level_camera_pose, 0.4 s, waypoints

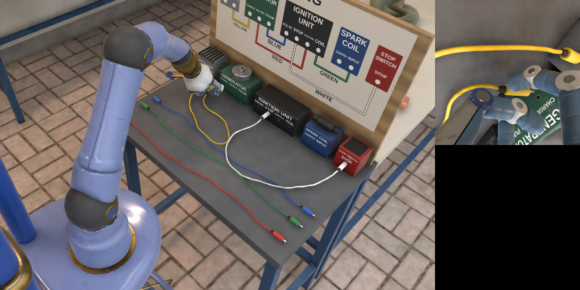R 20 890 1057, 36 86 36, 60 -51 62, 19, tips 0 29 102, 11 1 132, -12 4 131. Base. Camera 910, 4 73 68, 100 -5 0
R505723514536586536560449562019t500500500i500500500m500500500 B500500500

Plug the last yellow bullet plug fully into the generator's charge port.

R509723515539587532567450555004t500500501i490500494m510498494
